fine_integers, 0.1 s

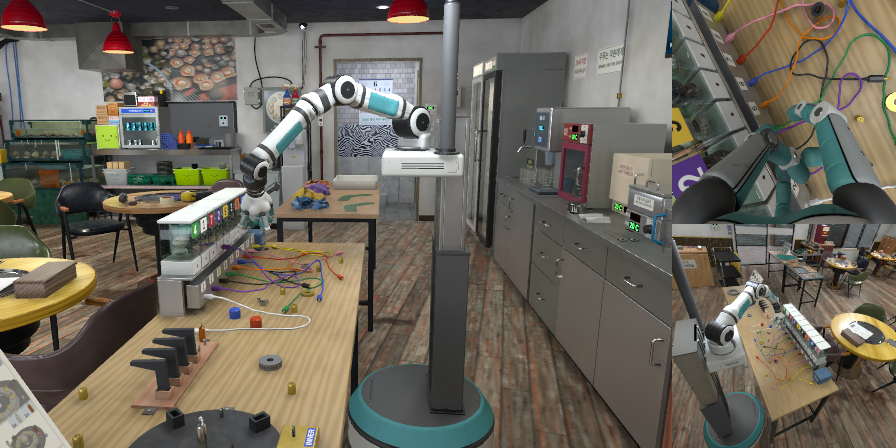R 588 325 1039, 12 -49 -86, -3 87 -50, 39, tips 0 28 100, 20 -7 147, 16 22 108, -16 22 108, -20 -6 146. Base. Camera 106 2040 1418, 12 -97 -21, -99 -12 -1
58796,32494,103931,-964,29325,-7756,3866,0,2781,9999,1971,-664,14702,1576,2200,10822,-1619,2174,10797,-1950,-623,14647,0,0,0

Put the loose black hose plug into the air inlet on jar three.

57585,32453,103883,1443,29667,-7328,3851,0,2773,9961,1910,-692,14694,1525,2203,10888,-1607,2207,10831,-1943,-611,14649,-1,-2,1
